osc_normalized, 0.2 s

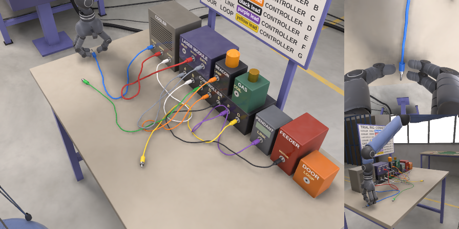R 798 159 24, 4 8 -100, -90 43 0, 25, tips 0 -25 159, 15 23 160, -15 23 160. Base. Camera 93 -925 874, 53 47 -70, 66 -75 0

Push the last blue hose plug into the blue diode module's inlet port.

[-0.004, -0.002, -0.030, 0.000, 0.000, 0.000, 0.67, 0.000, 0.000, 0.000, 0.000, 0.000, 0.000, 0.000, 0.000, 0.000, 0.000, 0.000, 0.000]
